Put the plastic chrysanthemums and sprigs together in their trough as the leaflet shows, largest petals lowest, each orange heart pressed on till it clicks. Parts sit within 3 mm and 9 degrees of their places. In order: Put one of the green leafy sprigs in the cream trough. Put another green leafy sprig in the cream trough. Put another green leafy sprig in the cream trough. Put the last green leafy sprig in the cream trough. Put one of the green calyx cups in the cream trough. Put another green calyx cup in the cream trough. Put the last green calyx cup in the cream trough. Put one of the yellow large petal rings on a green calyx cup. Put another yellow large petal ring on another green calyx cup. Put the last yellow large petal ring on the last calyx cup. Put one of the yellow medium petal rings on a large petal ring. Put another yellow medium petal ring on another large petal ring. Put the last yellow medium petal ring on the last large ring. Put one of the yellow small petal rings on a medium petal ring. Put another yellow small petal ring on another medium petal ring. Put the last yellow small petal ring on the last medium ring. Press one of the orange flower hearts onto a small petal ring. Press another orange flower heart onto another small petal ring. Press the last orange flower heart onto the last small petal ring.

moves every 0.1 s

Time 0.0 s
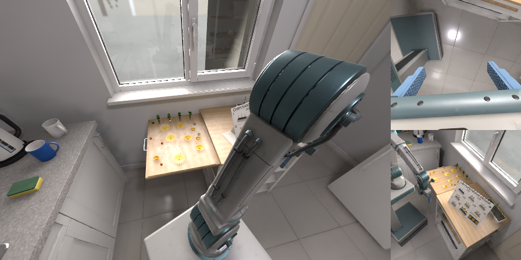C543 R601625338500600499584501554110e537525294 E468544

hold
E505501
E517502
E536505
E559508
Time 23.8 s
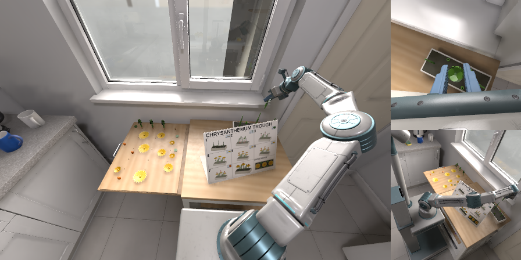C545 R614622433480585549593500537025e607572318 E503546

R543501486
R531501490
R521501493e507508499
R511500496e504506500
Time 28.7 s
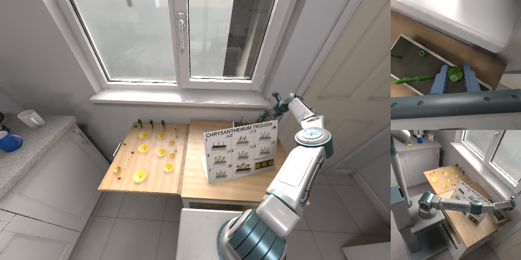C545 R622661442476585546589500546025e609599332 E503546

R500498499
R500500498
R501503499
R501505500
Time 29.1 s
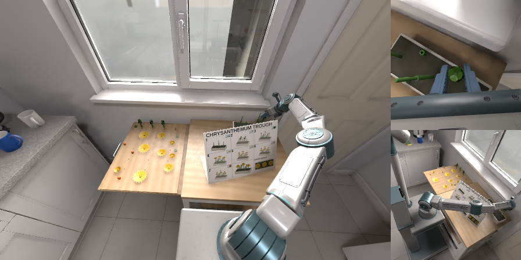C545 R622661442476585546589500546025e609599331 E503546

R500506500
R500506500
R500506500
R500506500
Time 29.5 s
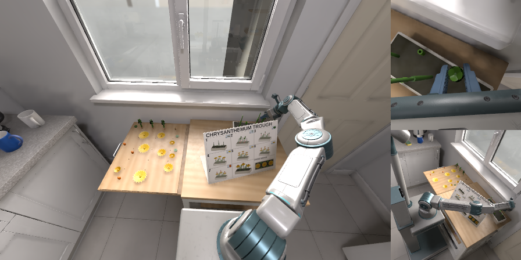C545 R622664442476585546589500546025e609601331 E503546

R500505500
R500505500500500500516
hold
hold
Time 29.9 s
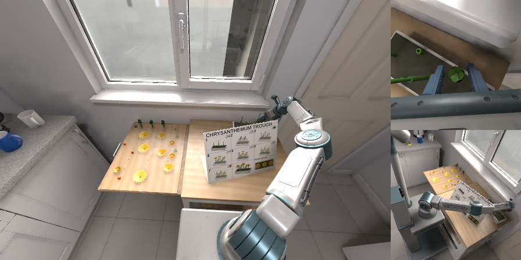C545 R622666442476585546589500546041e609602332 E503546

hold
R500500500
hold
hold
hold
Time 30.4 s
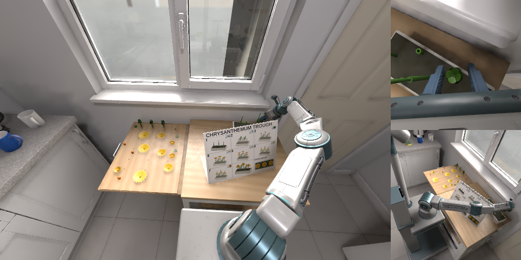C545 R622666442476585546589500546041e609602332 E503546

R500490499
R500479500
R498466500
R494460502
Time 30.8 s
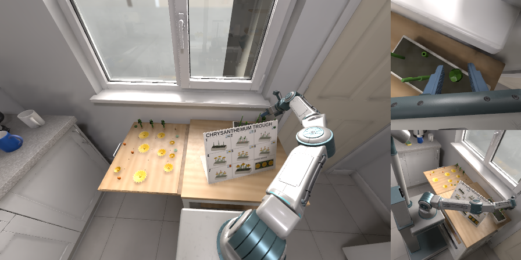C545 R621656442476585546589500546041e608598331 E503546

R482462505
R467470508501501500507
R450481509
R440489508501500501500e490476498
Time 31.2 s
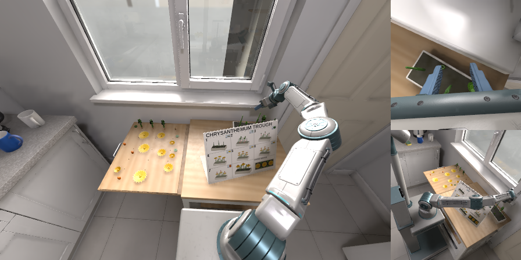C545 R605644445476585547589500545048e605587331 E503546

R434497507501500501500e489480500
R433501505
R432503503
R432504501501500501500
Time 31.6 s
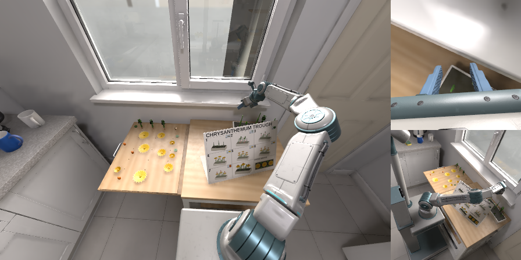C545 R577645447476584548589500545048e598578332 E503546

R433506501
R434506501501500501500
R432506502e470489513
R432506502501500500500
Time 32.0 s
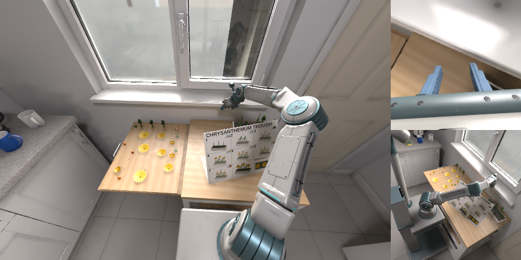C545 R549647448475583549589500545048e587571336 E503546

R433506502501499500500
R433506502502499501500
R433507502
R433507502
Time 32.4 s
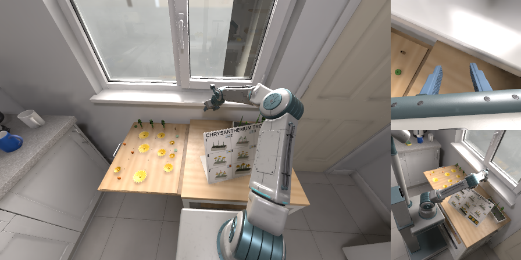C545 R520650449474582551589500545048e570568342 E503546

R433507502501500500500
R433508502e455504512
R433508502501500501500
R433509502501500501500
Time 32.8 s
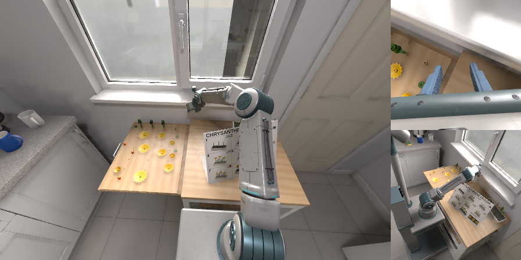C545 R496654449474582551589500545048e551570348 E503546

R433508502
R433508502502500500500
R433510503
R433512502501500501500
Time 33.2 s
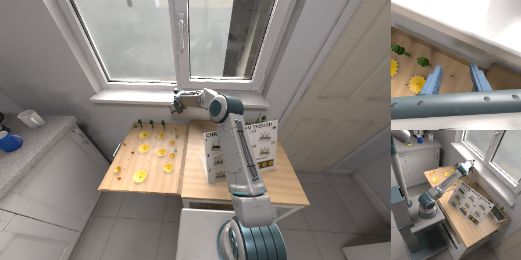C545 R464658450473581553589500545048e529577351 E503546

R435515502501500501500
R440519502
R453525502
R469529501501500500500
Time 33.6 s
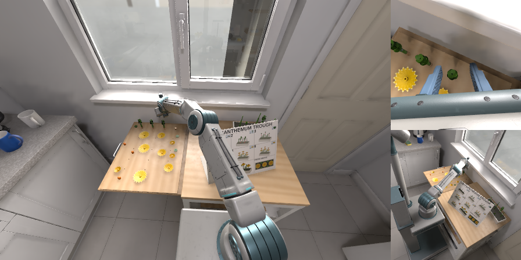C545 R443666450473580553589500545048e510593352 E503546

R485526501
R495520501501500501500
R500512501
R501504500
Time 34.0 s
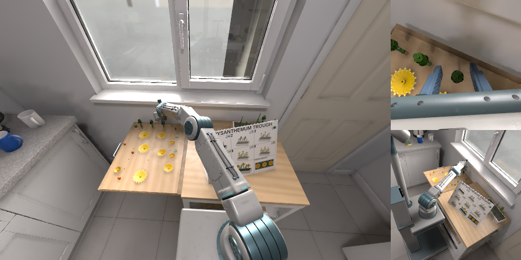C545 R439675451473580554589500545048e506600352 E503546

hold
hold
R501512499e502507502
R501522498e500513504
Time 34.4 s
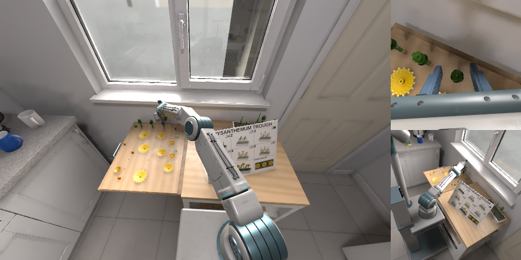C545 R439678450473580554589500545048e506601352 E503546

R501526499
R500519500
R500513500
R500506500
